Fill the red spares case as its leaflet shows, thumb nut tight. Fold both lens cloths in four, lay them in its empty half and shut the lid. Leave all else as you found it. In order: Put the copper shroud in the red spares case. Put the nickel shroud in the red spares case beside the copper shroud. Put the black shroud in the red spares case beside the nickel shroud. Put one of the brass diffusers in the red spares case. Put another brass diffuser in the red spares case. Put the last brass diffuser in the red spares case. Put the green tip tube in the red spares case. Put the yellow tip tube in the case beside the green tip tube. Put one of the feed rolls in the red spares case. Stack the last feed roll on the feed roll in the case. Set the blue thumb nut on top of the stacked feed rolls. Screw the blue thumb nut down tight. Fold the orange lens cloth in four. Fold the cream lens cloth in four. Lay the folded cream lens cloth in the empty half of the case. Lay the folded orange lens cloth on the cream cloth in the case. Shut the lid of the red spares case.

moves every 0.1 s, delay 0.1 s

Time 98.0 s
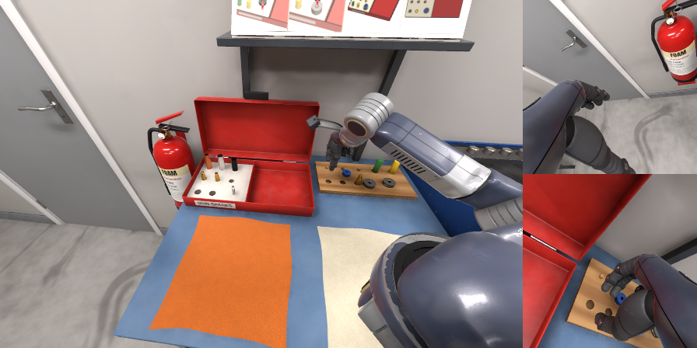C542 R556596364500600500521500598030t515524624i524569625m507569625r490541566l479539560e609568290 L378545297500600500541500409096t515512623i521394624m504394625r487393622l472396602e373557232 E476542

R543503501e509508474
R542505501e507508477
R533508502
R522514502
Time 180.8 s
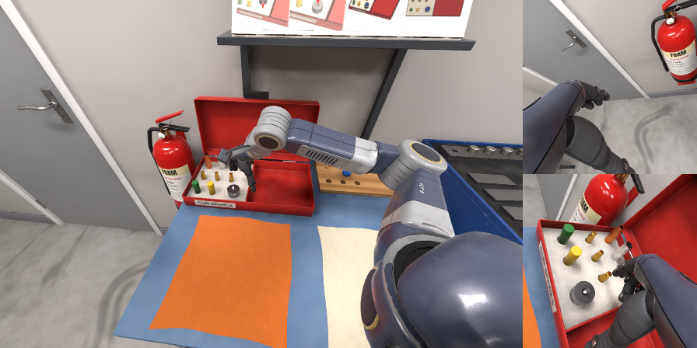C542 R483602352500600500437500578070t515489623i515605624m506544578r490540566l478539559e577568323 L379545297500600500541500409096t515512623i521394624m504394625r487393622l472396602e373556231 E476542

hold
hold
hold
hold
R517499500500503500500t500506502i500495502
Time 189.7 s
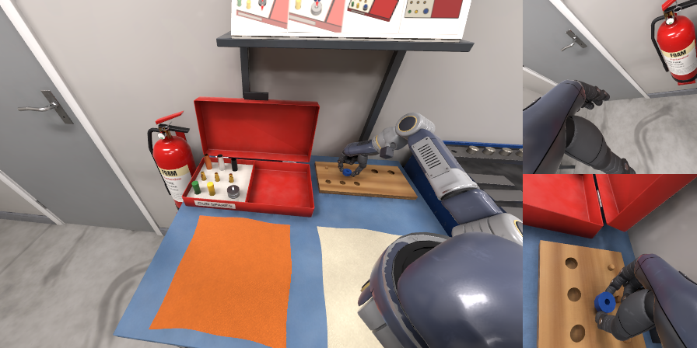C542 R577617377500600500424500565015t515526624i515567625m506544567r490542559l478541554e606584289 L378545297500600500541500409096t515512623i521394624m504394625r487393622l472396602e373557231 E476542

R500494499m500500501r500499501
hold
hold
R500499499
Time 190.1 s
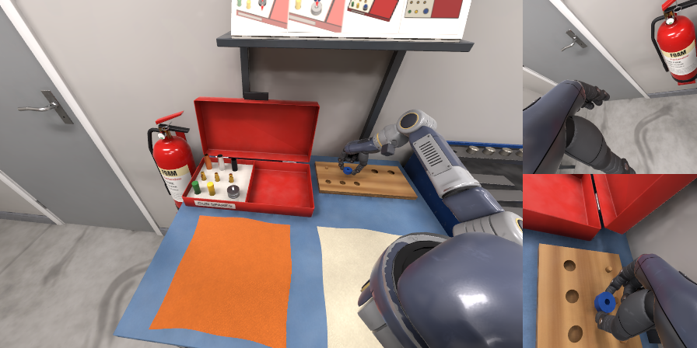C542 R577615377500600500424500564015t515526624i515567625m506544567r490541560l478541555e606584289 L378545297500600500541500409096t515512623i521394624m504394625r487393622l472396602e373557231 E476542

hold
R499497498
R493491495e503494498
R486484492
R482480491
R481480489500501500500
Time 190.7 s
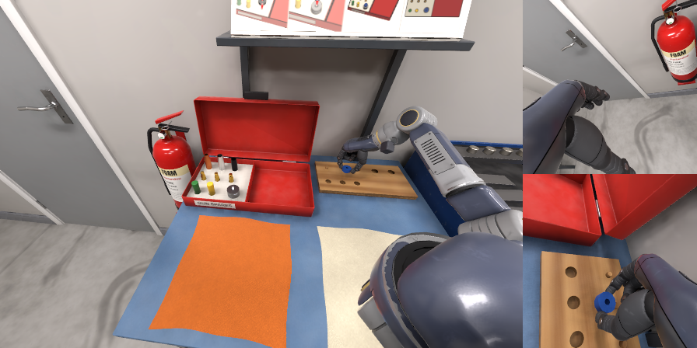C542 R572610375500600500424500564015t515526624i515567625m506544567r490541560l478541555e607581288 L378545297500600500541500409096t515512623i521394624m504394625r487393622l472396602e373557231 E476542

R476485484500503500500
R471491479500505500500e505499489
R468494476500506500500e505499489
R468493475500506500500e504499491
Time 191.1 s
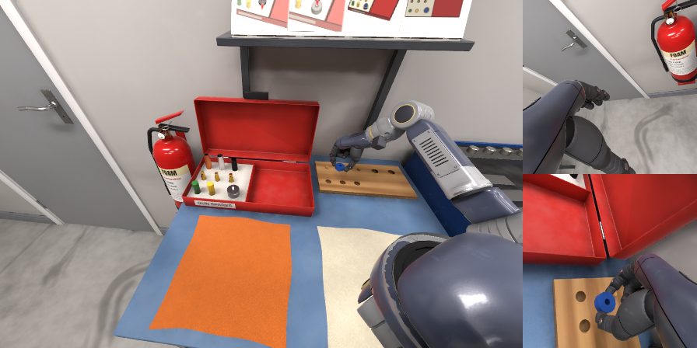C542 R563605369500600500426500568015t515526624i515567625m506544567r490541560l478541555e609580285 L378545297500600500541500409096t515512623i521394624m504394625r487393622l472396602e373557231 E476542

R468494476500506501500t500506499i501494499r500501499e502498495
R468494476500506501500t500507499i501493499m500500499l501500499
R468494476500506500500t500508499i501492498m500500498r499501498l500500498
R467494478500506500500i501491498m500500497r499501498l500501498
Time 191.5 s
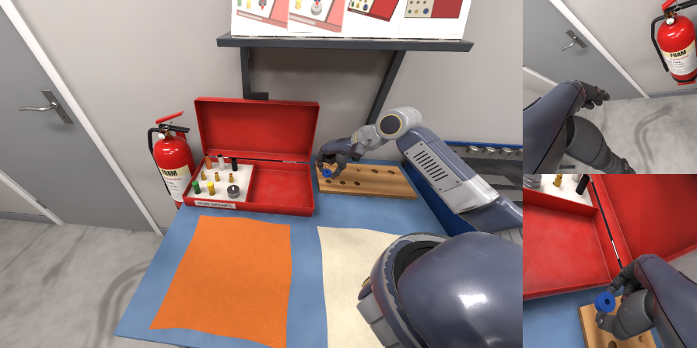C542 R547603358500600500434500575014t515526624i515567625m506544567r490542560l479541554e610579282 L378545297500600500541500409096t515512623i521394624m504394625r487393622l472396602e373557232 E476542

R460496485t501508498r500501498l500501498e495490517
R453498494i501492498m500501498r500501498l500501498e489487530
R449499498t501507498i501494498e484487537
R449499498t501504499i500496499m500500501l501500500
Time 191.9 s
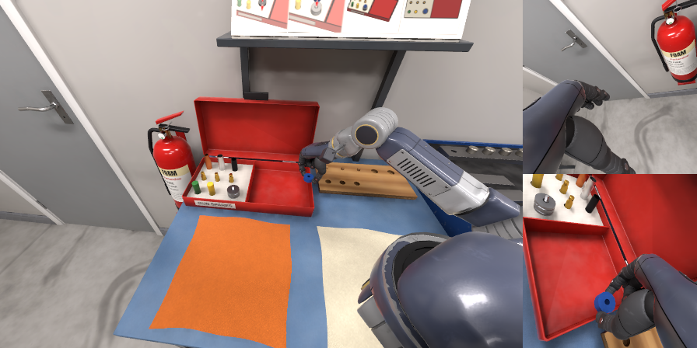C542 R532601353500600500437500578014t515526624i515566625m506544564r490543557l478542552e608575289 L378545297500600500541500409096t515512623i521394624m504394625r487393622l472396602e373557232 E476542

R449499498m500499502r500499502l501499502
R450499498m500499503
R450500498r500499503l500499502e468488537
R450500498
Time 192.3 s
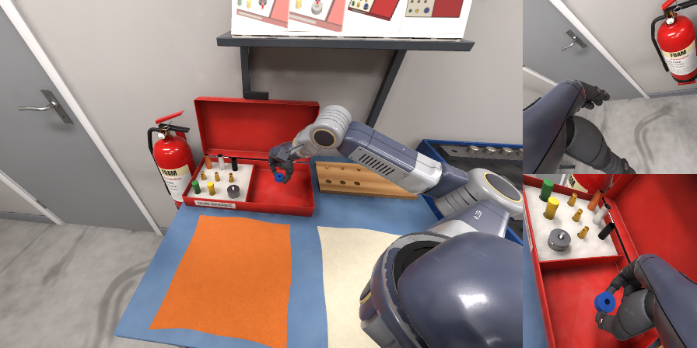C542 R509601353500600500437500578014t515526624i515567625m506544565r490542558l479541553e597571306 L378545297500600500541500409096t515512623i521394624m504394625r487393622l472396602e373557232 E476542

R450499498
R452499498
R465502498e470494519
R479504499
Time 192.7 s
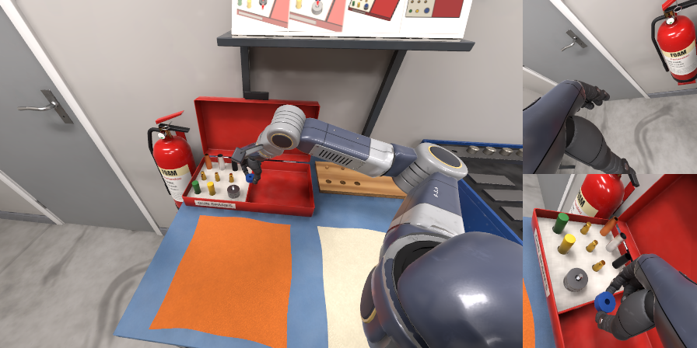C542 R488601352500600500437500578014t515526624i515567625m506544566r490542560l478540554e581567320 L379545297500600500541500409096t515512623i521394624m504394625r487393622l472396602e373557231 E476542

R486505499
R486506499m500500502l501500501
R485505500
R487505500
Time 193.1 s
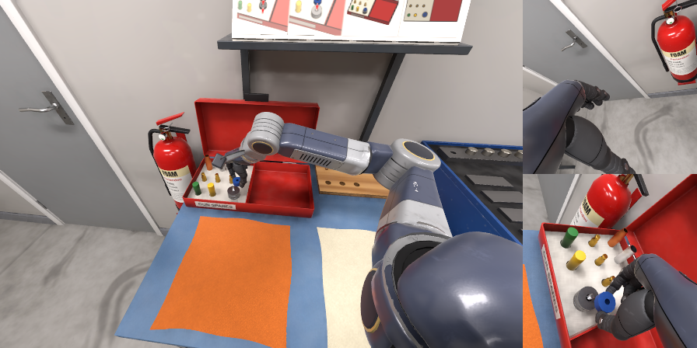C542 R479605352500600500437500578014t515526624i515567625m506544567r490542560l478540554e574568324 L379546297500600500541500409096t515512623i521394624m504394625r487393622l472396602e373558231 E476542

R493503499
R498500499
R501499499500501500500
hold
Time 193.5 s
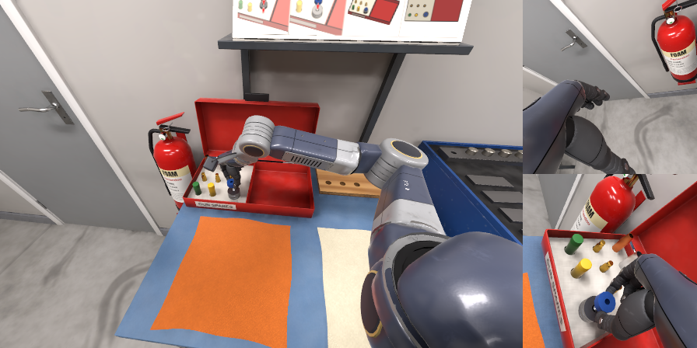C542 R475606352500600500437500578014t515526624i515567625m507544568r490542560l479540555e570568326 L379546297500600500541500409096t515512623i521394624m504394625r487393622l472396602e373558231 E476542

hold
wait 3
R502499500
hold
hold
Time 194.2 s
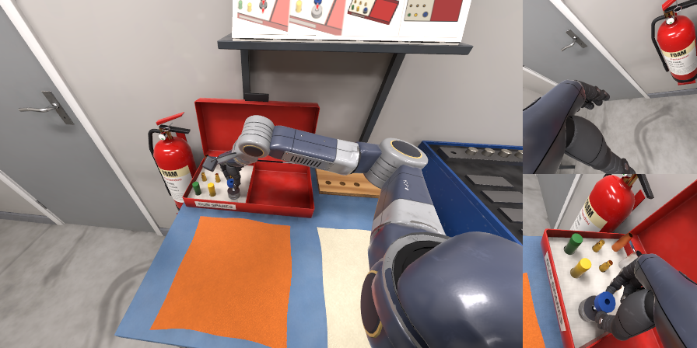C542 R476606352500600500438500578014t515526624i515567625m507544568r490542560l479540555e570568326 L379546297500600500541500409096t515512623i521394624m504394625r487393622l472396602e373558231 E476542

hold
R501500499t500506499i502493499m500500499
R501501498t500507499i502492499m500501498r500500498l500500499
R501502498l500501498
R501502499t500508499m500501498r500501497
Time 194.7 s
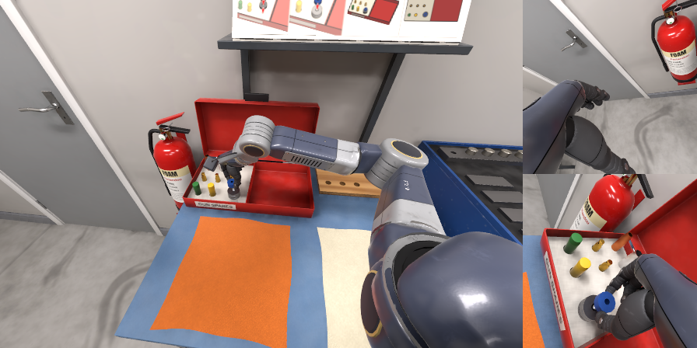C542 R476607352500600500438500578014t515526624i516567625m507544567r490542560l479540555e570568326 L379546297500600500541500409096t515512623i521394624m504394625r487393622l472396602e373558231 E476542

R501502499i500493498m500500498l500501498
R501502499
R501502499
R501502499
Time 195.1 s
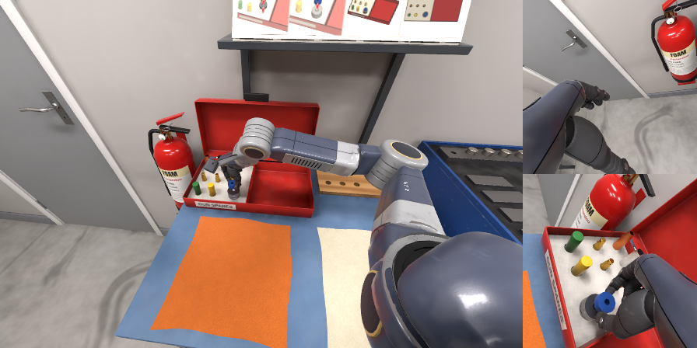C542 R476608352500600500438500578014t514526625i515567625m507544564r490543557l478542552e571569325 L379546297500600500541500409096t515512623i521394624m504394625r487393622l472396602e373558231 E476542

hold
R500500499
R500500499t502508498
hold
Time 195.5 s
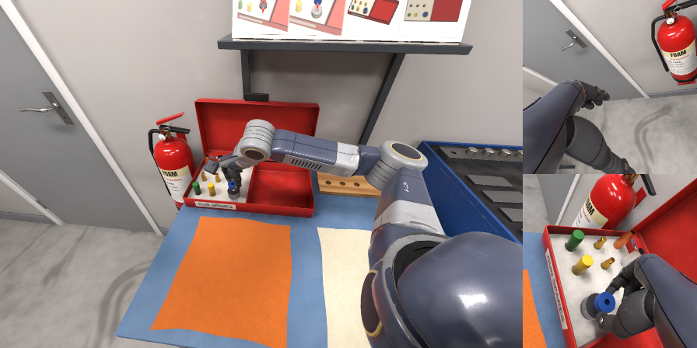C542 R476609352500600500438500578014t514526625i515567625m507544564r490543557l478542552e571570325 L379546297500600500541500409096t515512623i521394624m504394625r487393622l472396602e373558231 E476542

hold
hold
R501500499
hold
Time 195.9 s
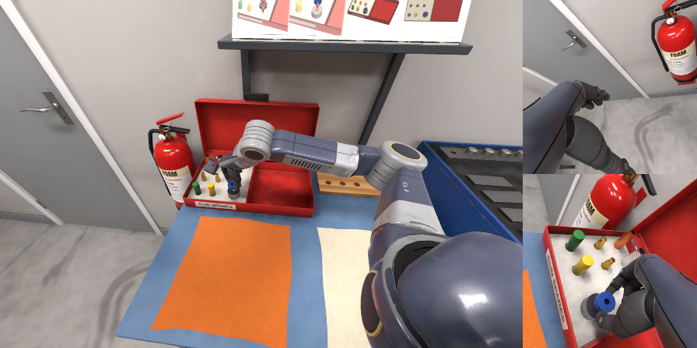C542 R476609352500600500438500578014t515527624i515567625m507544564r490543557l478542552e571570325 L379546297500600500541500409096t515512623i521394624m504394625r487393622l472396602e373558231 E476542

R501501499
hold
hold
hold
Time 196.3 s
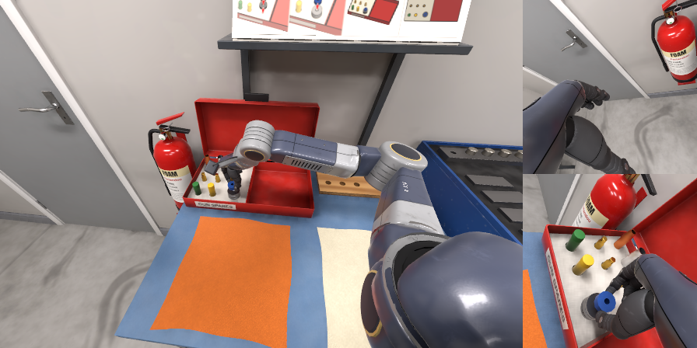C542 R476609352500600500438500578014t515527624i515567625m507544564r490543557l478542552e571570325 L379546297500600500541500409096t515512623i521394624m504394625r487393622l472396602e373558231 E476542

hold
hold
hold
R500500499
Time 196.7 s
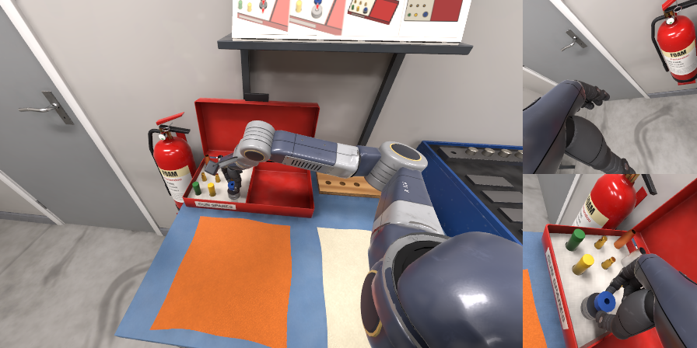C542 R476609352500600500438500578014t515527624i515567625m507544564r490543557l478542552e571570325 L379546297500600500541500409096t515512623i521394624m504394625r487393622l472396602e373558231 E476542

hold
R501500499
R501500499
hold
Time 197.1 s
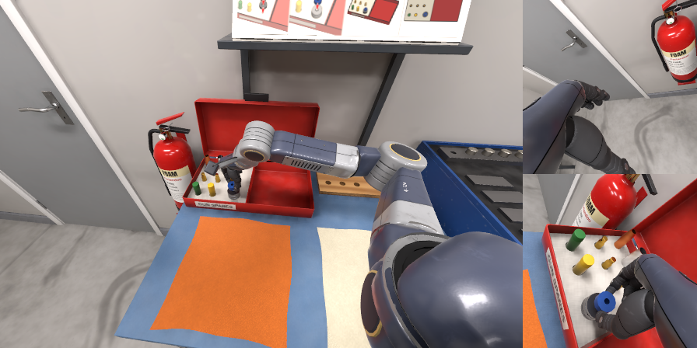C542 R476609352500600500438500578014t515527624i515567625m507544564r490543557l478542552e571570325 L379546297500600500541500409096t515512623i521394624m504394625r487393622l472396602e373558231 E476542

R501501499
hold
hold
hold
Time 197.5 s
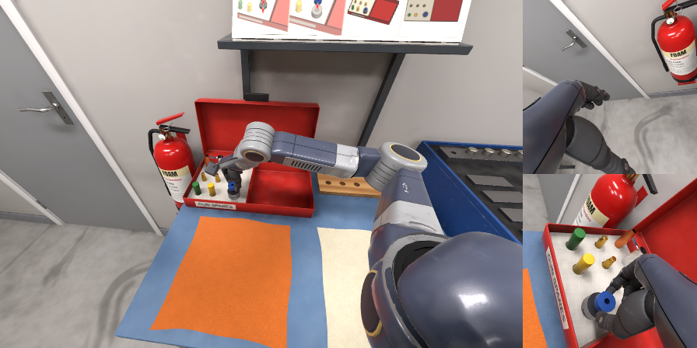C542 R476610352500600500438500578014t515527624i515567625m507544564r490543557l478542552e571570325 L379546297500600500541500409096t515512623i521394624m504394625r487393622l472396602e373558231 E476542

hold
R500500499
hold
hold
R501500499
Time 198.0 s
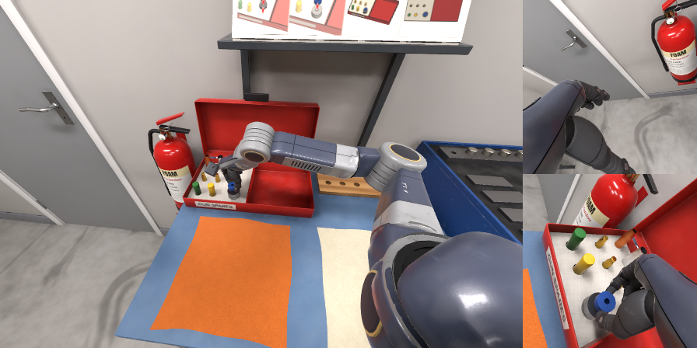C542 R476610352500600500438500578014t515527624i515567625m507544564r490543557l478542552e571570325 L379546297500600500541500409096t515512623i521394624m504394625r487393622l472396602e373558231 E476542

hold
hold
hold
hold
R500500499
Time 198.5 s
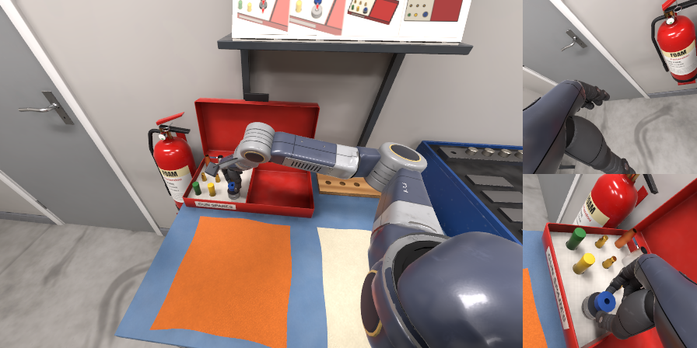C542 R476610352500600500438500578014t515527624i515567625m507544564r490543557l478542552e571570325 L379546297500600500541500409096t515512623i521394624m504394625r487393622l472396602e373558231 E476542

hold
hold
hold
hold
R501500499
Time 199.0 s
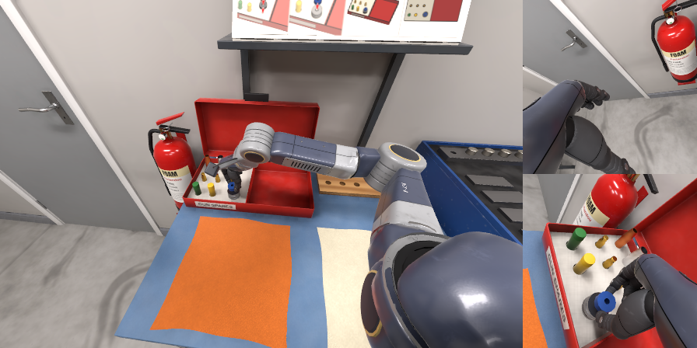C542 R476610352500600500438500578014t515527624i515567625m507544564r490543557l478542552e571571325 L379546297500600500541500409096t515512623i521394624m504394625r487393622l472396602e373558231 E476542

hold
hold
hold
hold
R501500499
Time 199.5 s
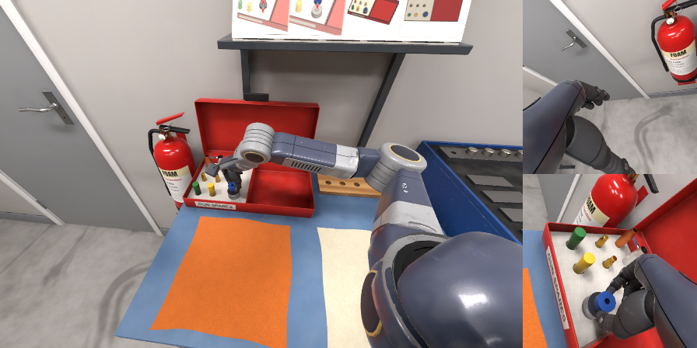C542 R476610352500600500438500578014t515527624i515567625m507544564r490543557l478542552e571571325 L379546297500600500541500409096t515512623i521394624m504394625r487393622l472396602e373558231 E476542

hold
hold
R501500499
hold
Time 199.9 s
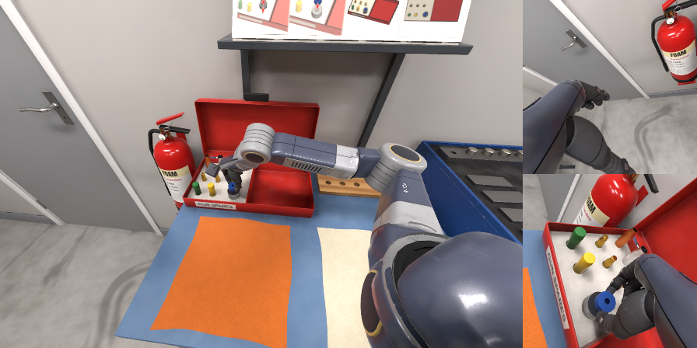C542 R476611352500600500438500578013t515527624i515567625m507544564r490543557l478542552e571571325 L379546297500600500541500409096t515512623i521394624m504394625r487393622l472396602e373558231 E476542

R500500499
R500500499t501506499i502491498m500501499
R500501499
hold
R501502499t501509498i501490498r500500499
R501501499t501511497i501488497
Rt501512497i501487497l500500499
Rt501514497i502485496m500500499
Rt502515496i503484495r500501499
Rt502516496i503483495
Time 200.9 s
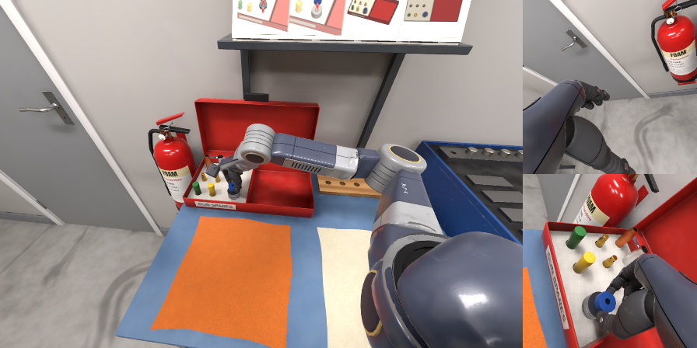C542 R476611352500600500438500578013t514527624i515566625m507545563r490543556l478542551e571571325 L379546297500600500541500409096t515512623i521394624m504394625r487393622l472396602e373558231 E476542

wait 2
Rt501504499i501496499m500500501r500500501l500500501
Rt500496500i500504500m500500502r500499502l500499502
Rt498496500i502504500m500500503r500499503
Rt492498500i507502500l501499502
Rt486502500i513497500m500500502r500500502
Rt485507500i515493500m500500502l501500502
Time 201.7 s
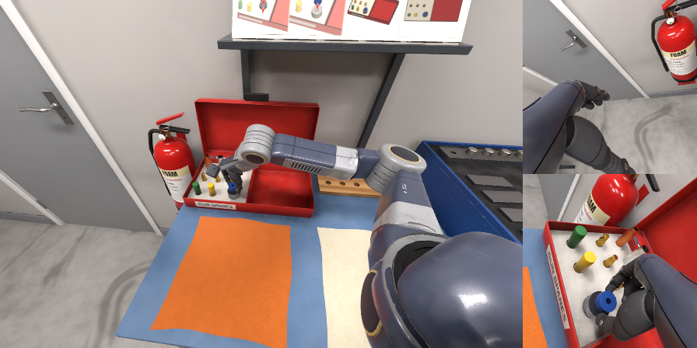C542 R476611352500600500438500578018t509524624i520570625m507545565r490542559l478540553e571571325 L379546297500600500541500409096t515512623i521394624m504394625r487393622l472396602e373558231 E476542

Rt490509500i510492500r500500501
Rt498509500i502492499m500500502r500500501
Rt505510499i495490498
Rt508510499i493489497
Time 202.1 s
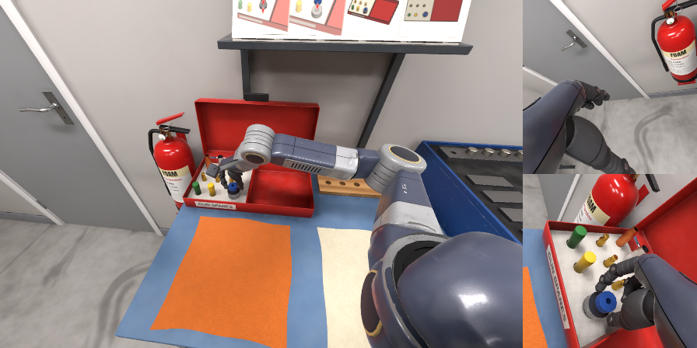C542 R476611352500600500438500578006t497532624i532562625m507545567r490542560l479540555e571571325 L379546297500600500541500409096t515512623i521394624m504394625r487393622l472396602e373558231 E476542

Rt509505500i495492498r500500501l500500501
Ri495493498
Rt510504500i494493498
Rt510505499i493493497m500500501
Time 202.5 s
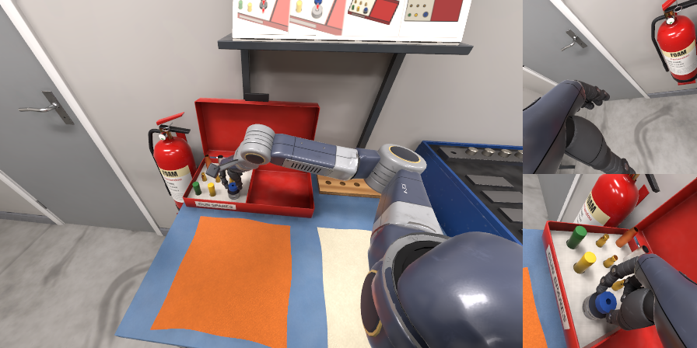C542 R476611352500600500438500578004t501534624i530561626m507545568r490542561l478540555e571571325 L379546297500600500541500409096t515512623i521394624m504394625r487393622l472396602e373558231 E476542

R501500499t511505498i492493497
Rt511506498i492493497
Rt511507497i493492497
Rt510509497i495491497
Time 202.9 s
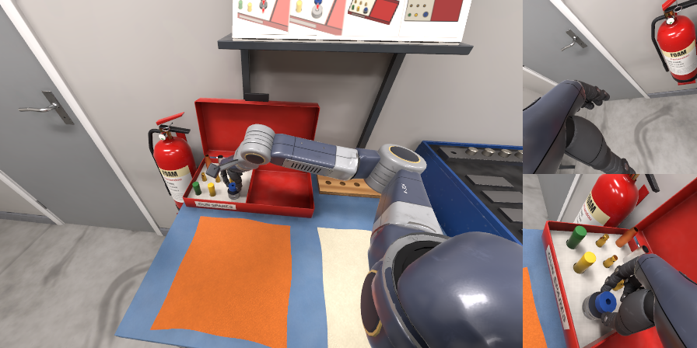C542 R476611352500600500438500578011t508529625i522565626m507545569r490542561l478540556e571571325 L379546297500600500541500409096t515512623i521394624m504394625r487393622l472396602e373558231 E476542

Rt508510497
Rt504499500i498501500
Rt502495500i499504500
Rt501495500i499504500r500499501
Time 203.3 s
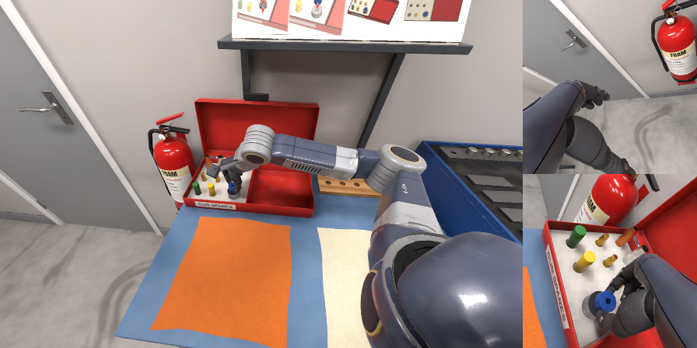C542 R476611352500600500438500578013t515528624i515567625m507545569r490542561l478540556e571571325 L379546297500600500541500409096t515512623i521394624m504394625r487393622l472396602e373558231 E476542

Rt495497500i503502500
Rt487501500i510499500
Rt483506500i516494500
Rt485508500i514492500
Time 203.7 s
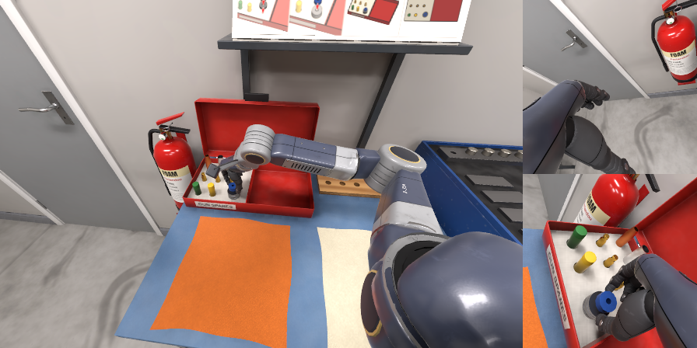C542 R476611352500600500438500578019t510524625i519570626m507545569r490541562l478540556e571571325 L379546297500600500541500409096t515512623i521394624m504394625r487393622l472396602e373558231 E476542

Rt494509499i507492499
Rt503510499i498491498
Rt508511499i494490497
Rt509506500i494492498
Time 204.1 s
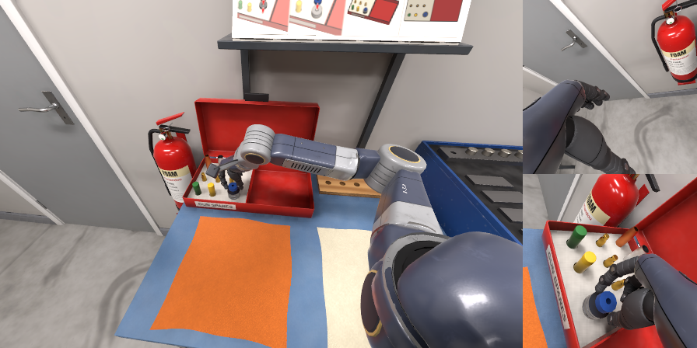C542 R476611352500600500438500578002t499535624i531560625m507545569r490541562l478540556e571571325 L379546297500600500541500409096t515512623i521394624m504394625r487393622l472396602e373558231 E476542

hold
Rt509504500i495494498
Rt510504499i494494497
Rt511504498i493494497
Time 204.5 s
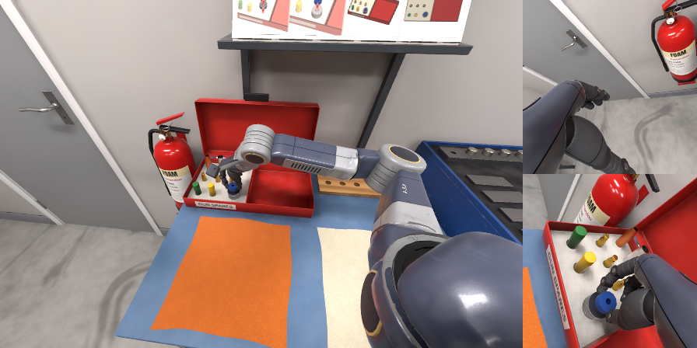C542 R476611352500600500438500578004t502534624i528561625m507545569r490541562l478540556e571571325 L379546297500600500541500409096t515512623i521394624m504394625r487393622l472396602e373558231 E476542

Rt511505498i492494497
Rt511506498i492493498
Rt511508498i493492498
Rt510509498
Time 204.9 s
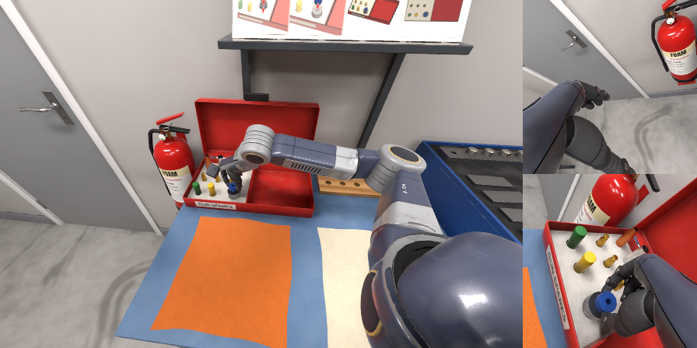C542 R476611352500600500438500578012t510529624i519566625m507545569r490541562l478540556e571571325 L379546297500600500541500409096t515512623i521394624m504394625r487393622l472396602e373558231 E476542

Rt505499500i497500500
Rt503497500i499503500
Rt501495500i499504500
Rt498496499i502503499
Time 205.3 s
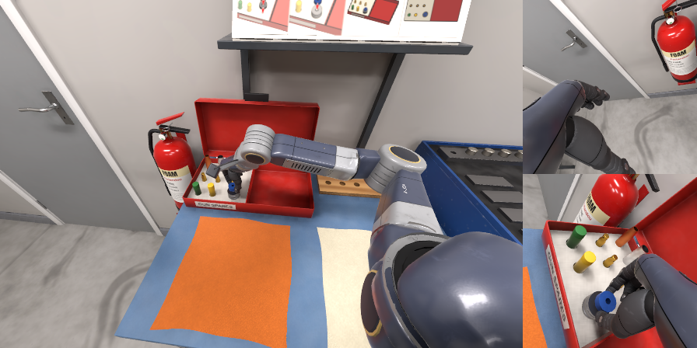C542 R476611352500600500438500578016t516526625i515568626m507545569r490541562l478540556e571571325 L379546297500600500541500409096t515512623i521394624m504394625r487393622l472396602e373558231 E476542

Rt491499499i508501499
Rt484504500i514496500
Rt483508500i515493500
Rt490509500i510492500
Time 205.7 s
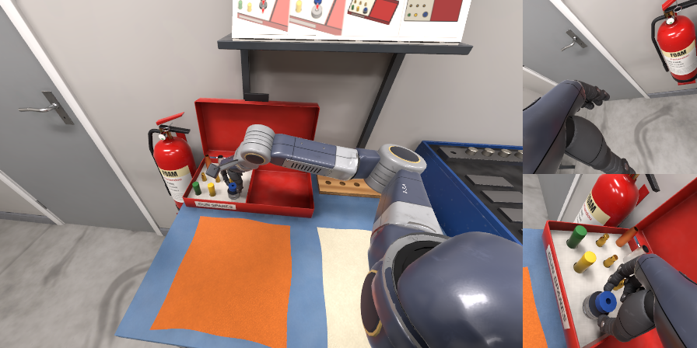C542 R476611352500600500438500578016t504525625i526568625m507545569r490541562l478540556e571571325 L379546297500600500541500409096t515512623i521394624m504394625r487393622l472396602e373558231 E476542

Rt499510500i501491499
Rt506511499i495490498
Rt508510499i493490498
Rt509505500i495493498
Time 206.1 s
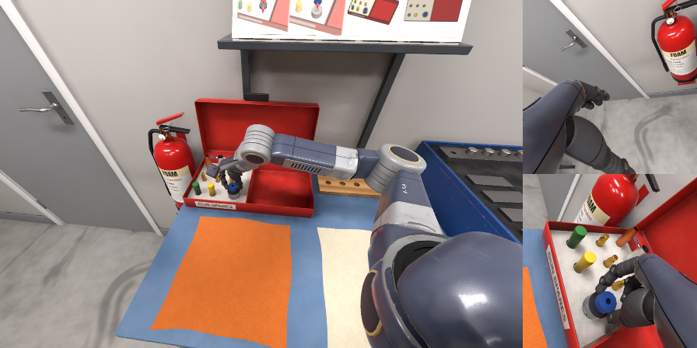C542 R476611352500600500438500578003t499535624i531560625m507545569r490541562l478540556e571571325 L379546297500600500541500409096t515512623i521394624m504394625r487393622l472396602e373558231 E476542

Rt509504500i495493498
Rt510504499i495494497
Rt510504499i493494497
Rt512505498i493494497
